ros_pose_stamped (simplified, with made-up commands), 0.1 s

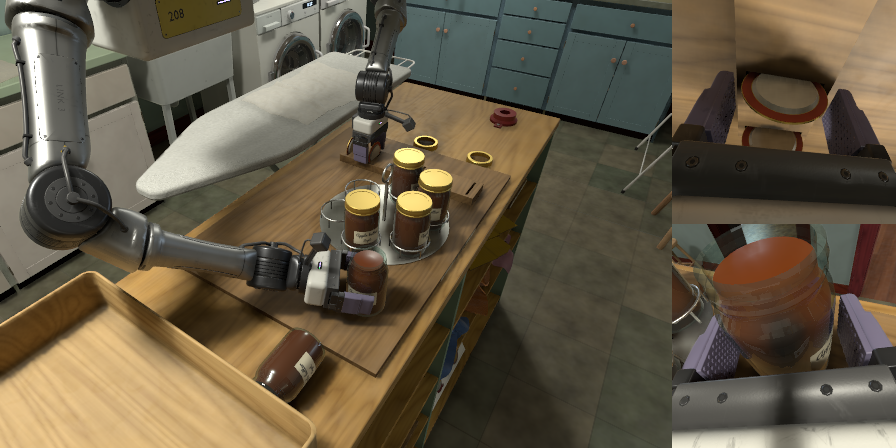R 561 -144 62, 86 50 -15, 50 -87 0, 87. L 312 292 48, 0 0 -100, 1 -100 0, 79. Base. Camera 837 -653 658, -43 65 -62, 83 56 0
right_pose: {position: {x: 0.5613, y: -0.1440, z: 0.0617}, orientation: {x: -0.734, y: -0.196, z: -0.628, w: 0.169}}
right_gripper: {position: 0.0869}
left_pose: {position: {x: 0.3120, y: 0.2921, z: 0.0484}, orientation: {x: -1.000, y: -0.006, z: -0.002, w: 0.000}}
left_gripper: {position: 0.0788}
base: {forward: 0.0000, left: 0.0000, turn_left: 0.000}

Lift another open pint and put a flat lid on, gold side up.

right_pose: {position: {x: 0.5613, y: -0.1443, z: 0.0618}, orientation: {x: -0.734, y: -0.196, z: -0.628, w: 0.169}}
right_gripper: {position: 0.0589}
left_pose: {position: {x: 0.3119, y: 0.2921, z: 0.0484}, orientation: {x: -1.000, y: -0.006, z: -0.002, w: 0.000}}
left_gripper: {position: 0.0508}
